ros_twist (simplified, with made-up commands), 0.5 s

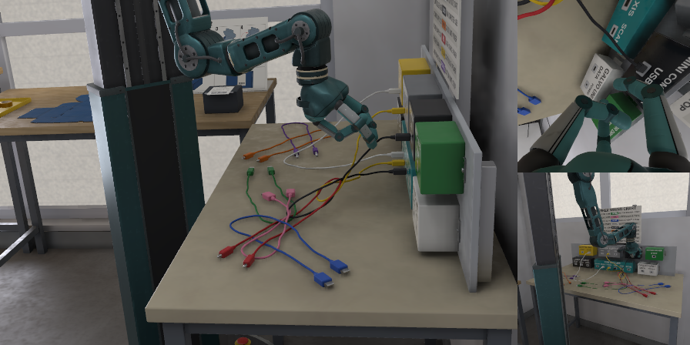R 456 230 172, 44 48 -76, 51 57 65, 37, tips 0 29 107, 22 13 152, -22 13 152. Base. Camera 1424 -544 554, -83 46 -33, 51 86 -7

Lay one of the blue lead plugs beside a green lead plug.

twist: {linear: {x: 0.094, y: -0.109, z: -0.143}, angular: {x: -0.01, y: 0.02, z: -0.95}}
gripper: {position: 0.037}
thumb: {thumb_x: 0.000, thumb_y: 0.000, thumb_z: 0.000}
index: {index_x: 0.000, index_y: 0.000, index_z: 0.000}
middle: {middle_x: 0.000, middle_y: 0.000, middle_z: 0.000}
cmd_vel: {linear: {x: 0.000, y: 0.000}, angular: {z: 0.000}}
